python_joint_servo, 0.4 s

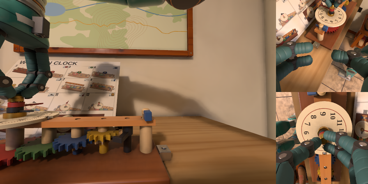R joints 121 4 -64 59 -78 99 -96, 373 201 128, -2 3 -100, 100 -1 -2, 2, tips 0 -9 145, 12 11 145, -12 9 145. L joints 95 134 -88 113 162 -68 12, 316 392 165, 37 -73 -57, -89 -45 1, 27, tips 0 23 130, 12 -21 130, -12 -22 131. Torso joints 473. Base. Camera 196 -6 121, 100 -6 2, -6 -100 0
right.servo_j([2.118, 0.076, -1.125, 1.037, -1.355, 1.735, -1.680])
right.gripper.move(0.002)
right.move_thumb(0.000, -0.009, 0.145)
right.move_index(0.012, 0.011, 0.145)
right.move_middle(-0.012, 0.009, 0.145)
left.servo_j([1.650, 2.344, -1.539, 1.976, 2.820, -1.184, 0.211])
left.gripper.move(0.027)
left.move_thumb(0.000, 0.023, 0.130)
left.move_index(0.012, -0.021, 0.130)
left.move_middle(-0.012, -0.022, 0.131)
torso.move(0.473)
base.move(0.000, 0.000, 0.000)

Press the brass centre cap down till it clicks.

right.servo_j([2.128, 0.072, -1.125, 1.023, -1.350, 1.748, -1.684])
right.gripper.move(0.011)
right.move_thumb(0.000, -0.016, 0.145)
right.move_index(0.012, 0.015, 0.146)
right.move_middle(-0.012, 0.016, 0.146)
left.servo_j([1.653, 2.349, -1.533, 1.977, 2.821, -1.187, 0.212])
left.move_thumb(0.000, 0.022, 0.130)
